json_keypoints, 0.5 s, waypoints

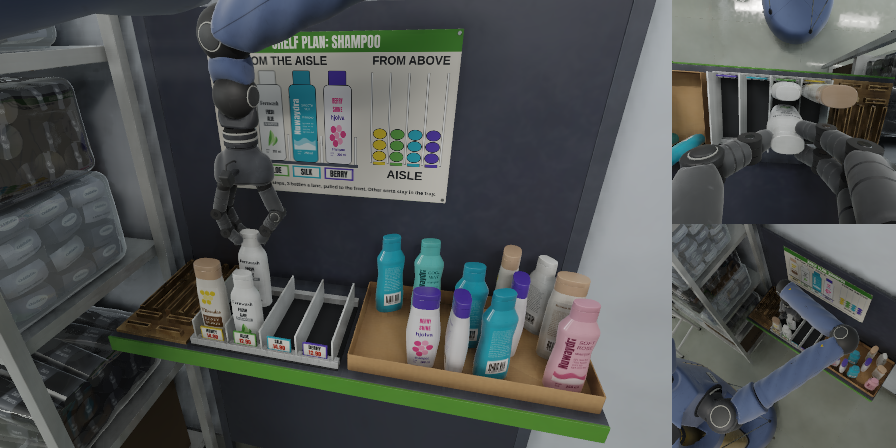R 704 -75 235, -1 1 -100, 0 100 1, 24, tips 0 -23 176, 15 22 178, -15 23 178. Base. Camera 59 -416 605, 87 23 -45, 24 -97 -2
{"arm": {"points": [704.8, -76.2, 354.9, 703.9, -96.4, 234.6, 703.8, -52.8, 235.2], "thumb": [0.0, -23.3, 175.8], "index": [15.2, 22.4, 177.6], "middle": [-15.2, 23.0, 177.8]}, "base": [0.0, 0.0, 0.000]}

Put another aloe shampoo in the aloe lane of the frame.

{"arm": {"points": [695.7, -77.5, 301.8, 694.5, -89.5, 181.5, 694.4, -60.7, 182.1], "thumb": [0.0, 3.8, 163.8], "index": [15.2, 1.3, 169.5], "middle": [-15.2, -0.7, 168.8]}}
